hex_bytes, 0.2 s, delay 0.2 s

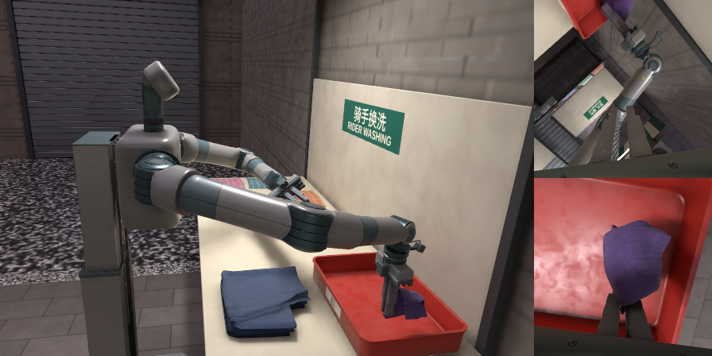R 384 685 955, 0 100 0, 20 0 -98, 8. L 141 440 1178, 37 0 -93, 77 -56 30, 13. Base. Camera 775, 1 29 96, 100 -4 0

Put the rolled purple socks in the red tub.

7F9842890800800800F27800800800800800800E67800800800
